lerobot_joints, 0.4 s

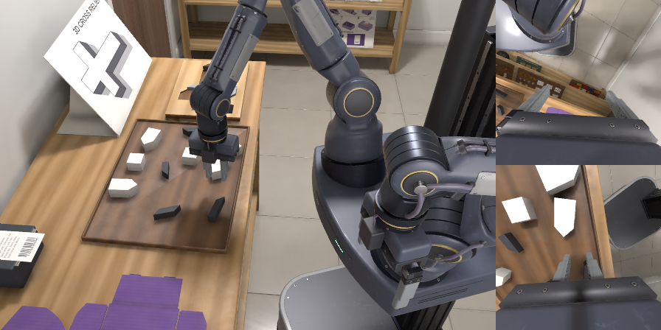R joints 12 29 15 117 -41 44 -25, 396 -213 74, -1 0 -100, -86 51 0, 29. L joints -34 -26 -17 120 -27 92 20, 230 279 296, 0 0 -100, 0 100 0, 110. Torso joints 464. Base. Camera 534 646 930, -18 -70 -69, -97 26 -1
{"right_j1.pos": 11.7, "right_j2.pos": 28.5, "right_j3.pos": 15.2, "right_j4.pos": 117.2, "right_j5.pos": -41.3, "right_j6.pos": 44.1, "right_j7.pos": -24.9, "right_grip.pos": 27, "left_j1.pos": -34.1, "left_j2.pos": -26.3, "left_j3.pos": -17.3, "left_j4.pos": 120.4, "left_j5.pos": -26.6, "left_j6.pos": 91.7, "left_j7.pos": 19.8, "left_grip.pos": 100, "t1.pos": 463.7, "forward.pos": 0.0, "left.pos": 0.0, "turn_left.pos": 0.0}

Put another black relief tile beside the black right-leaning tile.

{"right_j1.pos": 2.1, "right_j2.pos": 35.8, "right_j3.pos": 14.9, "right_j4.pos": 112.9, "right_j5.pos": -42.2, "right_j6.pos": 44.4, "right_j7.pos": -13.1, "right_grip.pos": 27, "left_j1.pos": -34.1, "left_j2.pos": -26.3, "left_j3.pos": -17.3, "left_j4.pos": 120.4, "left_j5.pos": -26.5, "left_j6.pos": 91.7, "left_j7.pos": 19.7, "left_grip.pos": 100, "t1.pos": 463.7, "forward.pos": 0.1, "left.pos": -0.3, "turn_left.pos": 0.0}
